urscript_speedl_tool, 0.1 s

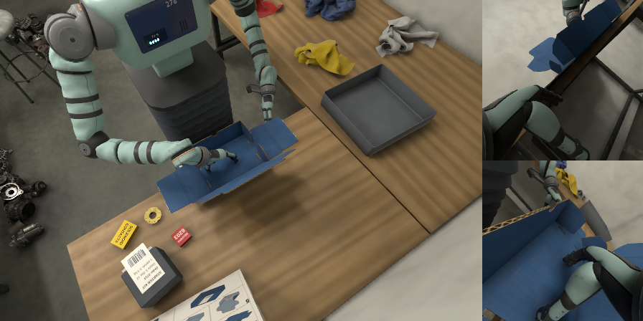R -123 857 418, 6 100 -7, 90 -2 43, 81, tips 13 -9 102, 18 90 104, 4 90 105. L 49 932 643, 3 81 -59, -5 59 81, 81, tips 12 10 103, 18 -88 105, 3 -90 105. Base. Camera 1710, -6 89 45, 100 6 0

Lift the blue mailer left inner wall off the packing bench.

speedl(in_tool([0.000, 0.000, 0.000, 0.00, 0.00, 0.00]), a=5) # right
rq_move(31) # right
set_thumb([0.000, 0.000, 0.000]) # right
set_index([0.000, 0.000, 0.000]) # right
set_middle([0.000, 0.000, 0.000]) # right
speedl(in_tool([0.000, 0.000, 0.000, 0.00, 0.00, 0.00]), a=5) # left
rq_move(0) # left
set_thumb([0.000, 0.000, 0.000]) # left
set_index([0.000, 0.000, 0.000]) # left
set_middle([0.000, 0.000, 0.000]) # left
set_base([0.000, 0.000, 0.00])
